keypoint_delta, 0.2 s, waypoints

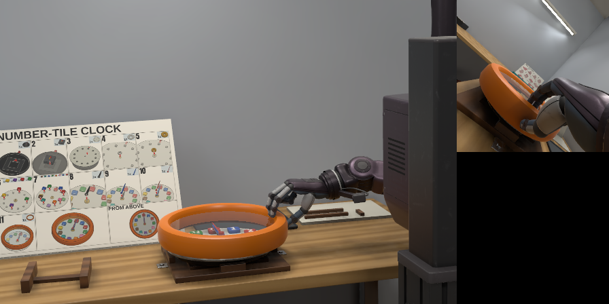R 92 416 1559, -63 77 -13, -75 -64 -17, 26, tips 13 20 104, 20 58 105, 5 59 105, -8 36 47, -18 35 43. Base. Camera 1276, -1 17 99, 100 4 0

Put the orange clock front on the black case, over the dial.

R501509500488490497511509502t503528490i498485496m499485494r500500500l500500500 B500500500
